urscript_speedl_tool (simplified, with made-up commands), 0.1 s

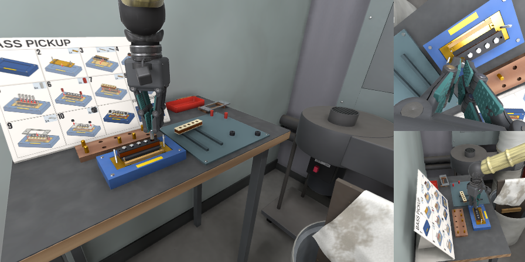R -103 196 443, 0 100 1, -98 0 19, 8. Camera 274, 0 44 90, 100 -1 0

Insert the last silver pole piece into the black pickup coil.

speedl(in_tool([0.000, 0.003, 0.019, 0.00, 0.00, 0.00]), a=5)
rq_move(255)
